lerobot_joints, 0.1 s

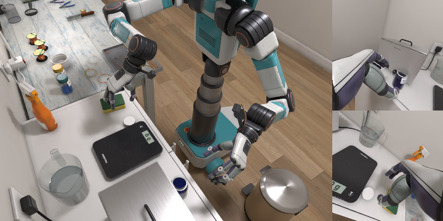R joints 86 11 -81 100 45 -99 87, 531 90 126, 0 0 -100, 100 -8 0, 60, tips 15 10 122, 24 85 123, 6 85 123, -9 31 78, -19 32 71. L joints -20 23 45 134 36 -52 63, 410 461 119, 78 -30 -55, -47 -86 -20, 74, tips 15 -3 122, 21 -92 122, 4 -92 123, -12 -93 120, -28 -92 103. Torso joints 347. Camera 704 688 782, -34 -55 -76, -86 52 0
{"right_j1.pos": 85.9, "right_j2.pos": 10.6, "right_j3.pos": -80.6, "right_j4.pos": 100.5, "right_j5.pos": 44.7, "right_j6.pos": -99.1, "right_j7.pos": 87.2, "right_grip.pos": 64, "right_thumb_x.pos": 15.3, "right_thumb_y.pos": 10.2, "right_thumb_z.pos": 122.0, "right_index_x.pos": 23.8, "right_index_y.pos": 84.7, "right_index_z.pos": 123.2, "right_middle_x.pos": 6.2, "right_middle_y.pos": 85.0, "right_middle_z.pos": 122.8, "right_ring_x.pos": -8.8, "right_ring_y.pos": 31.2, "right_ring_z.pos": 78.5, "right_little_x.pos": -18.7, "right_little_y.pos": 32.3, "right_little_z.pos": 70.6, "left_j1.pos": -19.7, "left_j2.pos": 23.5, "left_j3.pos": 44.9, "left_j4.pos": 134.2, "left_j5.pos": 36.4, "left_j6.pos": -52.0, "left_j7.pos": 63.3, "left_grip.pos": 79, "left_thumb_x.pos": 15.1, "left_thumb_y.pos": -2.8, "left_thumb_z.pos": 121.9, "left_index_x.pos": 20.9, "left_index_y.pos": -91.5, "left_index_z.pos": 122.0, "left_middle_x.pos": 4.1, "left_middle_y.pos": -91.6, "left_middle_z.pos": 122.9, "left_ring_x.pos": -12.4, "left_ring_y.pos": -92.6, "left_ring_z.pos": 119.6, "left_little_x.pos": -28.3, "left_little_y.pos": -92.5, "left_little_z.pos": 103.0, "t1.pos": 346.8}

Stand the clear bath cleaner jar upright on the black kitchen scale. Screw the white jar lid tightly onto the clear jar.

{"right_j1.pos": 83.9, "right_j2.pos": 10.2, "right_j3.pos": -82.8, "right_j4.pos": 100.7, "right_j5.pos": 42.6, "right_j6.pos": -97.8, "right_j7.pos": 89.0, "right_grip.pos": 65, "right_thumb_x.pos": 15.3, "right_thumb_y.pos": 9.2, "right_thumb_z.pos": 122.1, "right_index_x.pos": 23.8, "right_index_y.pos": 84.9, "right_index_z.pos": 123.3, "right_middle_x.pos": 6.5, "right_middle_y.pos": 85.0, "right_middle_z.pos": 122.9, "right_ring_x.pos": -8.8, "right_ring_y.pos": 31.2, "right_ring_z.pos": 77.7, "right_little_x.pos": -18.2, "right_little_y.pos": 32.6, "right_little_z.pos": 71.1, "left_j1.pos": -14.0, "left_j2.pos": 12.7, "left_j3.pos": 39.4, "left_j4.pos": 131.7, "left_j5.pos": 23.8, "left_j6.pos": -46.6, "left_j7.pos": 70.0, "left_grip.pos": 79, "left_thumb_x.pos": 15.1, "left_thumb_y.pos": -3.2, "left_thumb_z.pos": 121.5, "left_index_x.pos": 20.9, "left_index_y.pos": -91.7, "left_index_z.pos": 122.0, "left_middle_x.pos": 4.1, "left_middle_y.pos": -91.8, "left_middle_z.pos": 123.0, "left_ring_x.pos": -12.4, "left_ring_y.pos": -92.4, "left_ring_z.pos": 119.6, "left_little_x.pos": -28.2, "left_little_y.pos": -92.5, "left_little_z.pos": 103.1, "t1.pos": 347.6}
